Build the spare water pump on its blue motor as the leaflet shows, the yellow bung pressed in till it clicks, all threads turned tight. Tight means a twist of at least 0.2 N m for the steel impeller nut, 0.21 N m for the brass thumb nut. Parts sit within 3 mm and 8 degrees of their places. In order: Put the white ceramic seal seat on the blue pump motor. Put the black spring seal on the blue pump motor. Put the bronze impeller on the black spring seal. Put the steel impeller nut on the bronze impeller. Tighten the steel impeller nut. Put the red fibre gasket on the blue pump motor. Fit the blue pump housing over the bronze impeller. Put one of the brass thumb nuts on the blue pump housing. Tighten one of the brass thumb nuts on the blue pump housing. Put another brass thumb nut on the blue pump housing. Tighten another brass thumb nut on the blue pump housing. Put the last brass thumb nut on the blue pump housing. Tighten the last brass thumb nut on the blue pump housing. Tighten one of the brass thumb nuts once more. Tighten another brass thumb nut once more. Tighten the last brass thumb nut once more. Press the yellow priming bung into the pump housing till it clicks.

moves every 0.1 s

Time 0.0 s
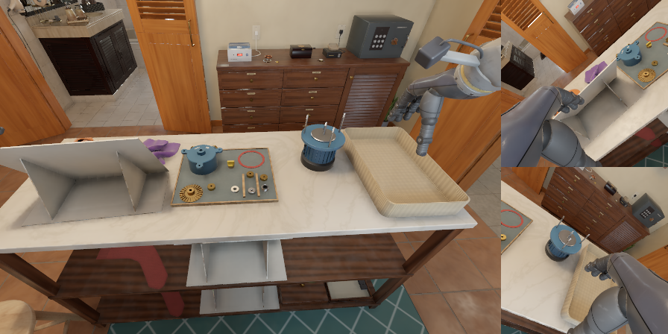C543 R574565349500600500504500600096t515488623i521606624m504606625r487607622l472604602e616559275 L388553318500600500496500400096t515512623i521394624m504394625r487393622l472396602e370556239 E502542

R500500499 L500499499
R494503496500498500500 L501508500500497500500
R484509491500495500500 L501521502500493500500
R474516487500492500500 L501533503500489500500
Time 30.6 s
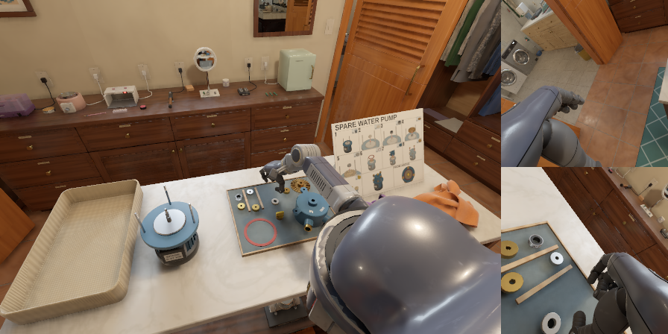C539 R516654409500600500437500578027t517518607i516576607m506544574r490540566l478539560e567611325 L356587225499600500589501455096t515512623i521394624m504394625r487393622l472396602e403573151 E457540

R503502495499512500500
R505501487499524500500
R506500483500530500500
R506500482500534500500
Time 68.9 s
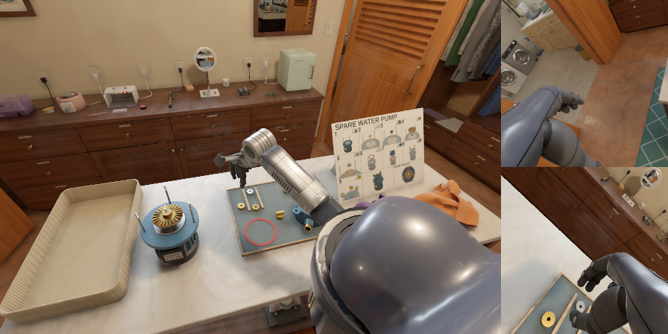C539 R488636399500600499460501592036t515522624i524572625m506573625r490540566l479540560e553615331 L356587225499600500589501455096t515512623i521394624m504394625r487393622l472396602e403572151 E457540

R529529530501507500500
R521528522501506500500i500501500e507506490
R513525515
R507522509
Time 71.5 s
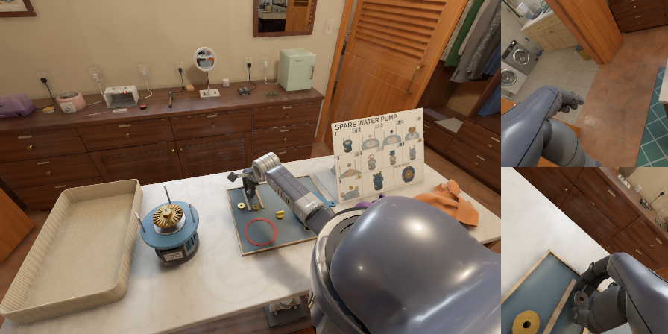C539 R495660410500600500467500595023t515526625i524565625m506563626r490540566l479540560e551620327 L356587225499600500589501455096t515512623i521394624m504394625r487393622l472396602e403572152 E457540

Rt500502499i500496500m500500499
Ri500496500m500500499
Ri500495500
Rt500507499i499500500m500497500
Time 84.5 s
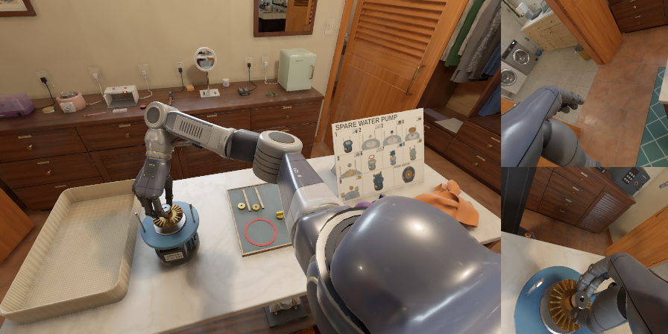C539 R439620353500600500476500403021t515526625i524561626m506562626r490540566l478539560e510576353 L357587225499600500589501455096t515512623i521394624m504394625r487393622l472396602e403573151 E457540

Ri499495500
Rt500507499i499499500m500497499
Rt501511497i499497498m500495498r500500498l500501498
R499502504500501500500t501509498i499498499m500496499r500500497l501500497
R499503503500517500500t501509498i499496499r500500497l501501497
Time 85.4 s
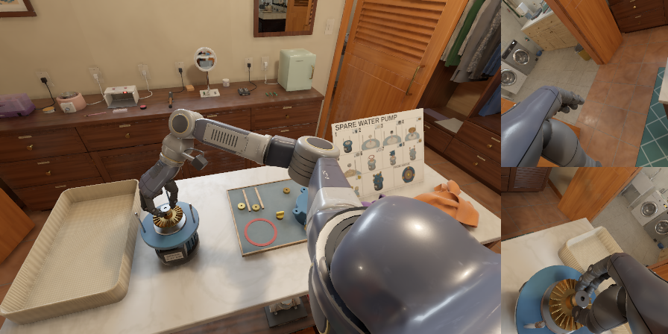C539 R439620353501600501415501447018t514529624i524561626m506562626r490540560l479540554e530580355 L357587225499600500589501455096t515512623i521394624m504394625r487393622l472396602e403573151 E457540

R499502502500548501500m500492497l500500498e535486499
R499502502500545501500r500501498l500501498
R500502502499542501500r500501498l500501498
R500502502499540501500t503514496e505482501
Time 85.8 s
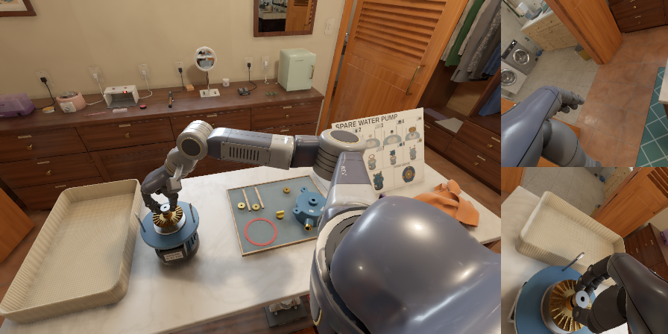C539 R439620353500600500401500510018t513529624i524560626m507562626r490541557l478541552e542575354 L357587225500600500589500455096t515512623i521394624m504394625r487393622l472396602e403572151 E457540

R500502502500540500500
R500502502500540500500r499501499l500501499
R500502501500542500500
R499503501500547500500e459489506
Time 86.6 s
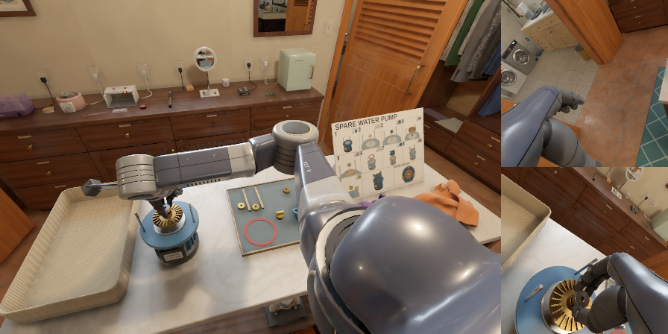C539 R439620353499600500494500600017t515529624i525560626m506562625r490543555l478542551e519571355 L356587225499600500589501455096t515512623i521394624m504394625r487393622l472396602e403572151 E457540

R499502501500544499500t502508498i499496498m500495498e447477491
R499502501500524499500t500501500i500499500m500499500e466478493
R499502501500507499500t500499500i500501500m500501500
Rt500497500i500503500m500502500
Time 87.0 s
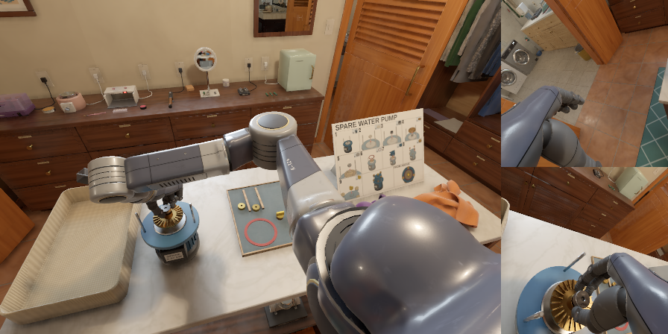C539 R439620354499600501525499597021t514527625i525562626m506564626r490543555l478542551e508566354 L357587225499600500589501455096t515512623i521394624m504394625r487393622l472396602e403573151 E457540

Rt501496500i500504500m500503500
Rt501495500i500508500m500506500r500499502l500499501
Rt501498500i499506500m500505499r500499504
Rr500498507l501498505
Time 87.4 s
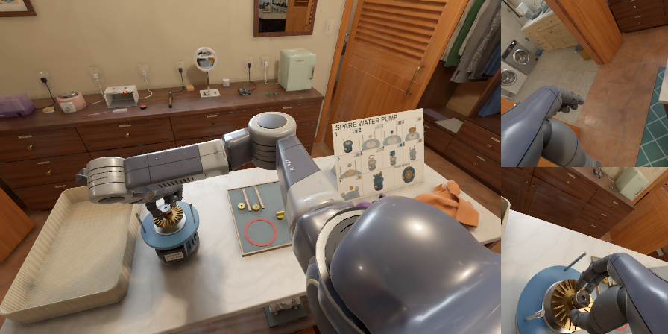C539 R439620353500600501525499597031t515523625i524569626m506569625r490541558l478541552e508566354 L357587225499600500589501455096t515512623i521394624m504394625r487393622l472396602e403573151 E457540

Rt500501500i499500500m501500500l501499504
Rr500500503l501499506
R500502502500492500500r500500502e497487499
R499502502500472500500r500500502l500499503e515479503
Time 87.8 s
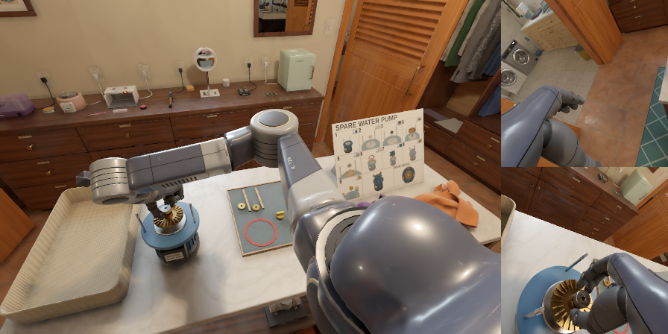C539 R439620353500600501514499599030t515524625i523569626m507569626r490540564l479539558e509565354 L357587225499600500589501455096t515512623i521394624m504394625r487393622l472396602e403573151 E457540

R500502502499455500500r500500502
R501502502499449500500r500500502l500500501
R501501502500449500500
R500502501500449500500
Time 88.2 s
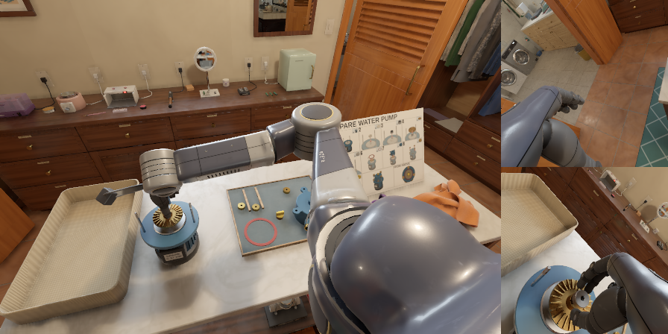C539 R439620353501600501442500582030t515524625i523569626m507569626r490540566l478539559e528563356 L357587225499600500589501455096t515512623i521394624m504394625r487393622l472396602e403572151 E457540

R499502501499451500500e535499497
R499502502499456500500
R499502502499460501500
R499501502499461501500
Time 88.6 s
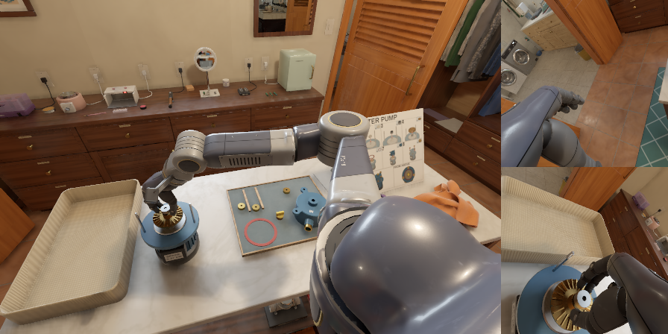C539 R439620353501600500405500530030t515524625i523569626m507569626r490540566l478539559e542566355 L356587225500600500589501455096t515512623i521394624m504394625r487393622l472396602e403573151 E457540

R499501503500462500500
R499501503500463500500
R500502503499460500500e487507502
R500502503500457500500
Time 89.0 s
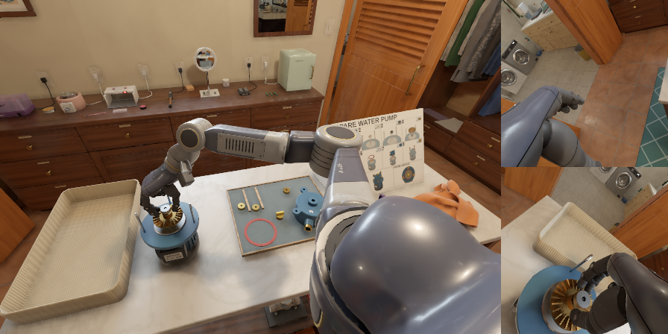C539 R439620353501600500404501471030t515524625i523569626m507569626r490540566l478539559e540574354 L356587225499600500589501455096t515512623i521394624m504394625r487393622l472396602e403573151 E457540

R499501503500454500500e468503504
R499502502500451500500
R499502503500449500500e451493502
R499502503500448500500
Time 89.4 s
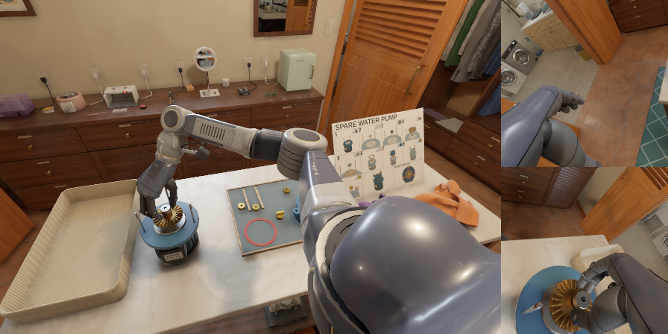C539 R439620353500600500449500414030t515524625i523569626m507569626r490540566l478539559e523576355 L357587225499600500589501455096t515512623i521394624m504394625r487393622l472396602e403572151 E457540

R499501503500458500500
R499501503500478499500
hold
hold
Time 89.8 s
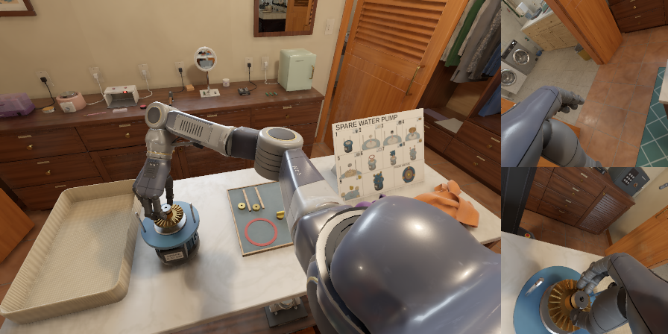C539 R439620353500600500476500403030t515524625i523569626m507569626r490540566l478539559e511574354 L357587225499600500589501455096t515512623i521394624m504394625r487393622l472396602e403572151 E457540

Rt500506500i500494500m499494500
hold
Rt500506500i500494500m500494500
Rt500500499i500494500m500494500
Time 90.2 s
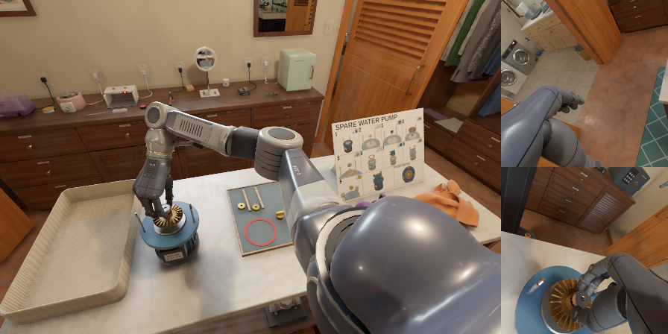C539 R439620353500600500476500403021t515528625i524563626m506563626r490540566l478539559e511574354 L357587225499600500589501455096t515512623i521394624m504394625r487393622l472396602e403572151 E457540

Rt500503499i500498499m500498499
Rt500509498i500497499m500497498r500500499l501500499
Rt501515496i499496498m500496497r500500497l501500497
Rt501516496i499494498m500494498
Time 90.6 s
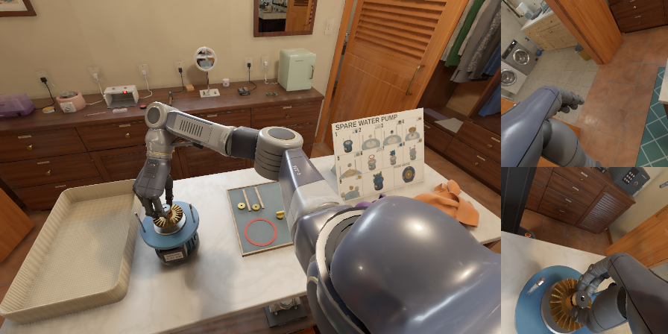C539 R439620353500600500476500403018t516529624i524562625m506562625r490540564l479539558e511574354 L357587225499600500589501455096t515512623i521394624m504394625r487393622l472396602e403572151 E457540

R499502502500510500500r500500497l501500497e515495503
R499502502501530500500t501514496r500500497
R499502502500546500500l500500498e551501505
R500502502500551501500r500500497l500500498
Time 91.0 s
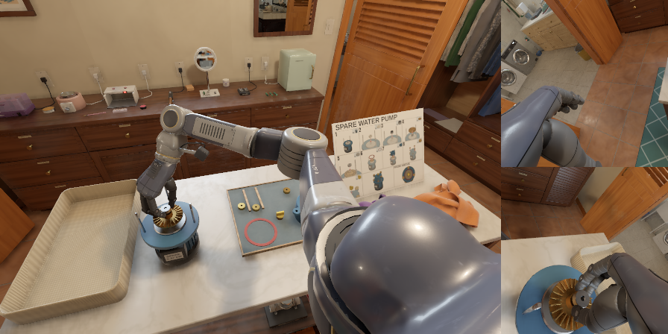C539 R439620353501600501432501427018t515530624i524562625m506562626r490540561l479539555e524575355 L357587225499600500589501455096t515512623i521394624m504394625r487393622l472396602e403572151 E457540

R500502502500550501500e548493499
R499502502499548501500m500494497r500501497l500501498e539481498
R499502502499545501500e526464499
R499502502500540501500
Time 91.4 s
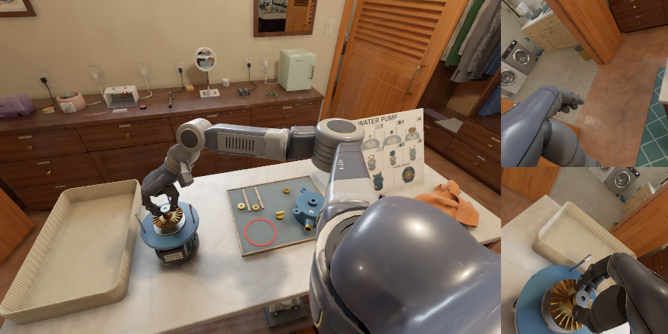C539 R439620353500600501401500488018t514530624i524562625m507562625r490541558l479540553e540570355 L356587225499600500589501455096t515512623i521394624m504394625r487393622l472396602e403572151 E457540

R499502502500535501500t503513496r499501499l500501499
R499502502500533500500e494452498
R499502502500533500500
R499502502500534500500r500501499l500501499
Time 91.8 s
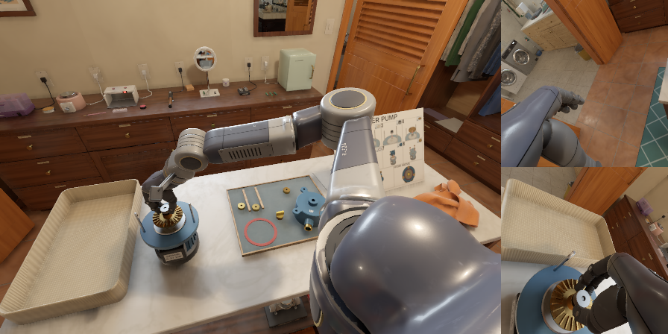C539 R439620353500600500407500538018t514530624i524562625m507563625r490542557l478541552e541555354 L356587225499600500589500455096t515512623i521394624m504394625r487393622l472396602e403572151 E457540

R499502502500534500500e475474499
R499502502500538500500t505513497m499493497r500501499
R499501502500543500500e458487500
R499502503500547499500
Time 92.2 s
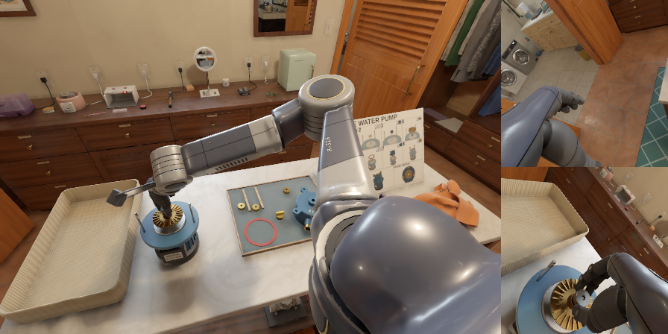C539 R439620353499600500445500583017t515530624i524562625m506563625r490543556l478542551e530549354 L356587225499600500589501455096t515512623i521394624m504394625r487393622l472396602e403572151 E457540

R498502503500550499500e442494496
R498501502501552499500t503512497i498492498
R498501502501552499500i498493498m500494498e440502489
R499502502500539499500t501506499i499497499m500497499
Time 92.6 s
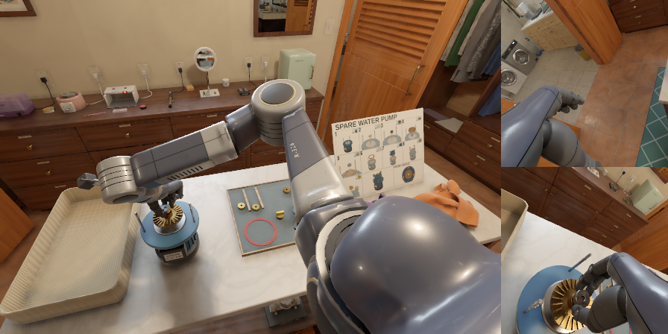C539 R439620353499600500516500599018t515530624i524562625m506563625r490543556l478542551e510551353 L357587225499600500589501455096t515512623i521394624m504394625r487393622l472396602e403572151 E457540

R499502502500518499500t501500500i501500500m500501500
Rt501499500i501502500m500502500
Rt501497500i500503500m500503500
Rt500496500i500504500m500503500
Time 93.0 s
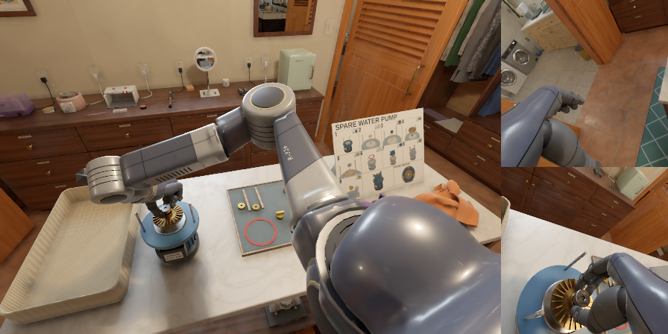C539 R439620353500600500525500597023t515527624i524565625m506566625r490543556l478542551e506552352 L357587225499600500589501455096t515512623i521394624m504394625r487393622l472396602e403572151 E457540

Ri500504500m500503500
Ri500503500r500498502l500499501
Rr500498506l501498505
Ri499501500m501501500r500500505l500499503
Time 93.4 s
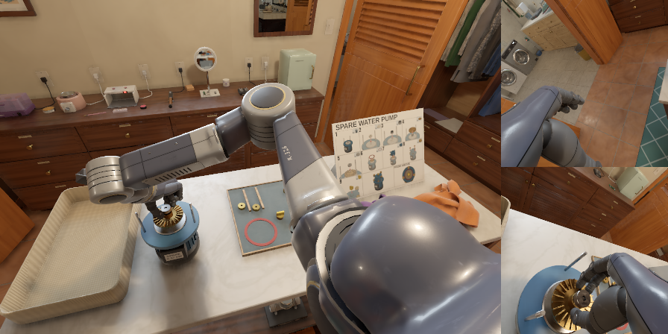C539 R439620353500600500525500597029t515525624i524568626m506568625r490541560l478540554e506552352 L357587225499600500589501455096t515512623i521394624m504394625r487393622l472396602e403572151 E457540

Rr500500503l501499505
Rr500500502l501499504
Rr500500502
Rr500500502l500500502
Rr500500502l500500501
Rr500500502
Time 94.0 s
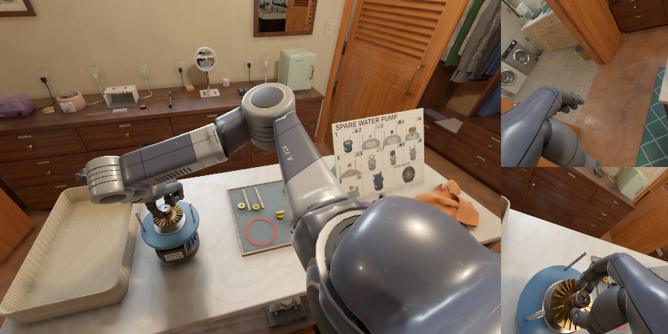C539 R439620353500600500525500597029t515525624i524569626m507569625r490541564l479539559e506552352 L357587225499600500589501455096t515512623i521394624m504394625r487393622l472396602e403572151 E457540

R500501502500487500500
R500502502500465500500r500499501e522487503
R500502502500452500500
R501501502500449500500e542488503
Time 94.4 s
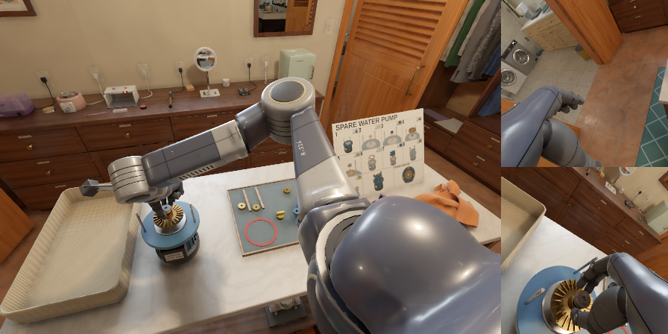C539 R439620353501600501481499598029t515525624i524569626m507569625r490540566l479539559e517550354 L357587225500600500589501455096t515512623i521394624m504394625r487393622l472396602e403573151 E457540

R500501502499449500500
R500502501499451500500e540496499
R499502501499455500500
R499502501499460500500e521492496
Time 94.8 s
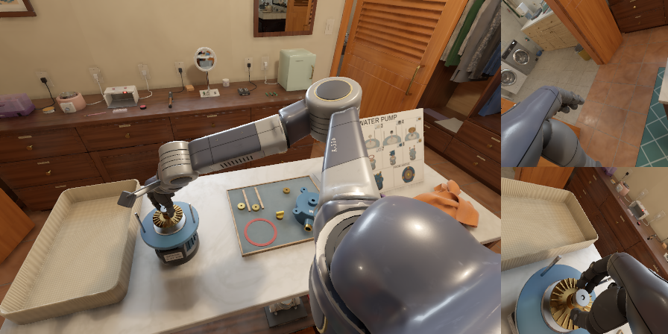C539 R439620353501600501420501561029t515525624i524569626m507569625r490540566l479539559e535551354 L356587225499600500589501455096t515512623i521394624m504394625r487393622l472396602e403573151 E457540

R499502502499465501500e513492496
R499501503499467501500
R499500503499467501500
R500500503500467501500e503533503
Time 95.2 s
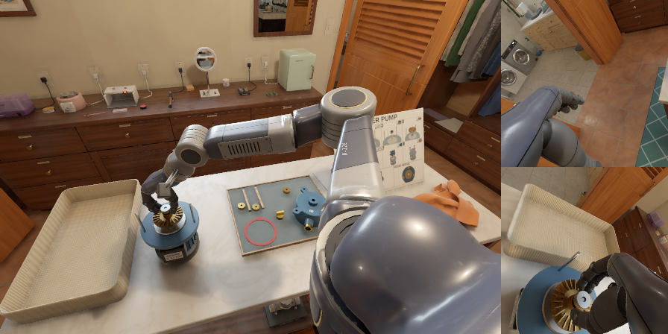C539 R439620353500600500401500513029t515525624i524569626m507569625r490540566l479539559e542556354 L357587225500600500589501455096t515512623i521394624m504394625r487393622l472396602e403572152 E457540

R500501504500466500500e496543503
R500502504500461499500e483543502
R499502503500455500500e472527502
R499502503500451500500
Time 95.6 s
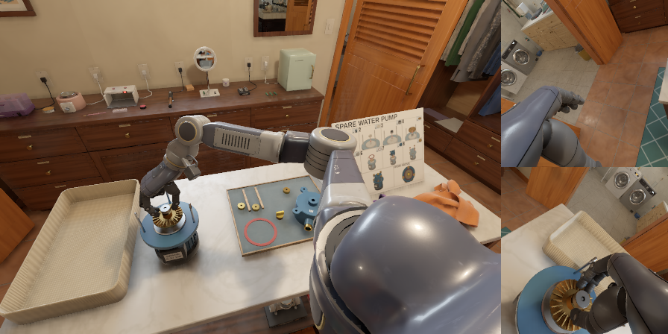C539 R439620353500600500410500456029t515525624i524569626m507569625r490540566l479539559e536576355 L356587225499600500589501455096t515512623i521394624m504394625r487393622l472396602e403572151 E457540

R500502502501449500500
R499501502501448500500e450488501
R499501503500450499500e448477498
R499501503500468499500
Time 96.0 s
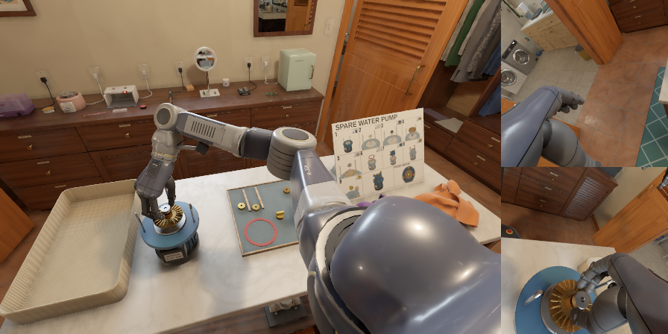C539 R439620353499600500466500406029t515525625i524569626m507569625r490540566l479539559e515574354 L357587225499600500589501455096t515512623i521394624m504394625r487393622l472396602e403572151 E457540

R499501503501488499500
R501502504
Rt500504500i500496500m500497500
Rt500505500i500495500m500495500
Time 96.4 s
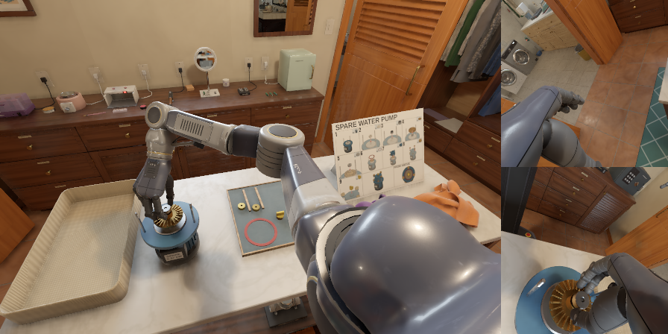C539 R439620353500600500476500403028t515526625i524568626m507568625r490540566l479539559e511573354 L357587225499600500589501455096t515512623i521394624m504394625r487393622l472396602e403572151 E457540

R498502503500500500500t500505500i500494500m500495500
Rt500501500i500494500m500495500
Ri500494500m499500500
Rt500504499i500499499m500499499
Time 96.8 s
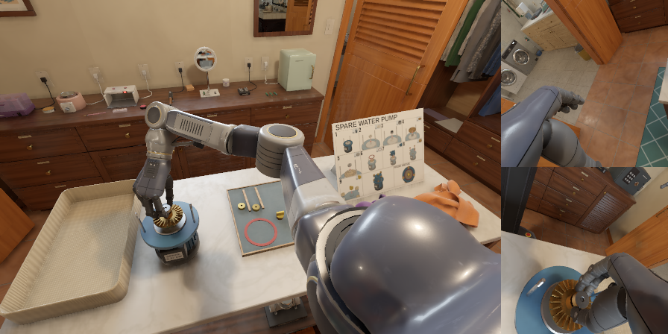C539 R439620353500600501476501403021t515527625i524561626m506564626r490540566l479539559e511573354 L357587225499600500589501455096t515512623i521394624m504394625r487393622l472396602e403572151 E457540

Rt500510498i499498499m500497499r500501499l500500499
Rm500496499r500500497l501500497
R499502503500502500500t500508498m500497499
R499502502500520500500t500508498i500496499m500496499r500500497l501500498
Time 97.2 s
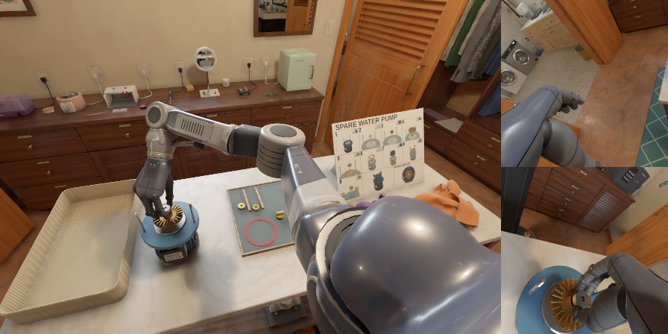C539 R439620353500600501471501404019t515529625i524562626m506563625r490540563l479539556e512573354 L357587225499600500589500455096t515512623i521394624m504394625r487393622l472396602e403572151 E457540

R499502502500540500500t501509497i499495498m500496498r500500497l500500498e546503505
R499502503500550501500t501511497l500500498e552499504
R499502503500551501500m499496498r500500497l500501498
R499502503499549501500t501511497i499494498m499495498l500501498e544486498
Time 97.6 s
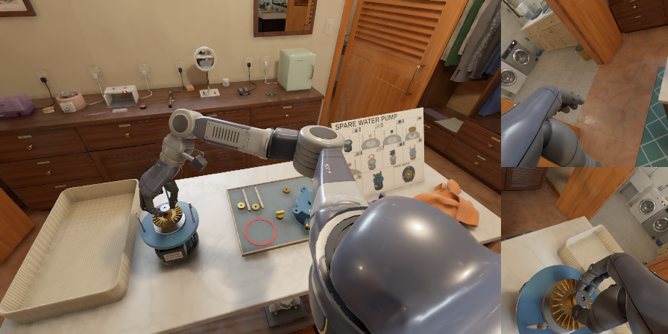C539 R439620353501600501414501448018t515530624i524562625m506563625r490540559l479540554e532574355 L357586225499600500589501455096t515512623i521394624m504394625r487393622l472396602e403572151 E457540

R499502503499547501500t502512497m500494498r500501497l500501498e533470498
R499502503500543501500l500501498e522457498
R499501502500537501500
R499501503499534501500r500501499l500501499
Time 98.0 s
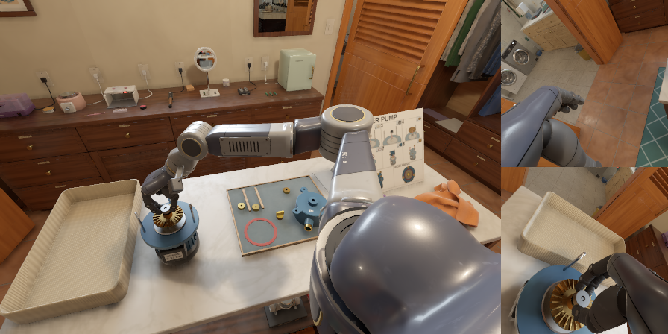C539 R439620353500600501400500507018t515530624i524562625m506563625r490541557l478541552e542563355 L356587225499600500589501455096t515512623i521394624m504394625r487393622l472396602e403572151 E457540

R499502502499534500500e494467499
R500502502500534500500e487478500
R500502502500535500500r499501499
R499502503500538500500
